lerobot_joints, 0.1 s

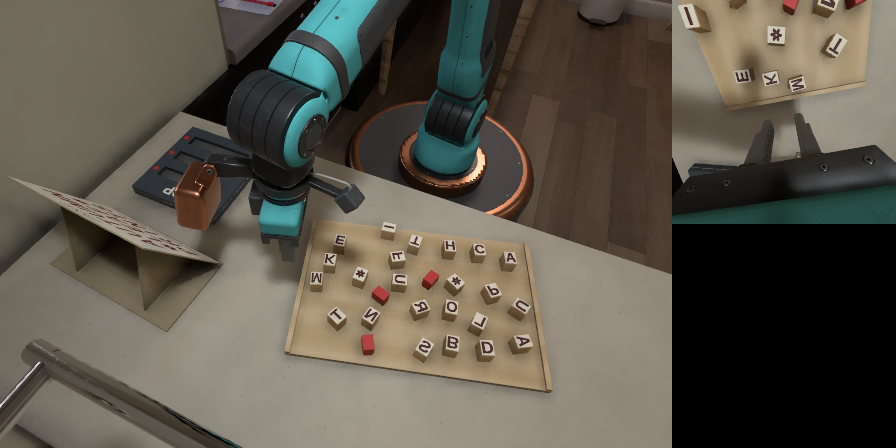R joints 25 12 97 -1 71 63, 697 -300 854, -1 -1 -100, 100 5 -1, 30. Camera 1045 -190 1363, -61 -8 -79, -15 99 2
{"j1.pos": 25.1, "j2.pos": 11.9, "j3.pos": 96.6, "j4.pos": -0.6, "j5.pos": 71.4, "j6.pos": 62.5, "grip.pos": 27}

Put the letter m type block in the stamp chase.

{"j1.pos": 21.9, "j2.pos": 12.9, "j3.pos": 96.1, "j4.pos": 0.1, "j5.pos": 70.8, "j6.pos": 61.9, "grip.pos": 27}
